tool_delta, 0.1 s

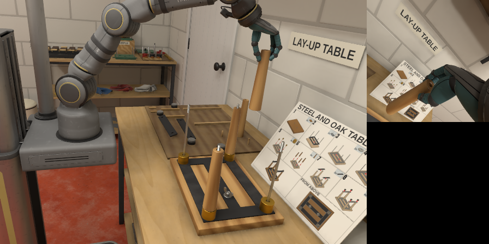R 246 130 809, 17 99 3, 97 -17 17, 20, tips 12 23 104, 20 56 105, 5 54 105. Base. Camera 571, 4 40 92, 100 -9 0

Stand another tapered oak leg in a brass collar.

R499500500500500500485t502521493i498489496m500491496 B500472499
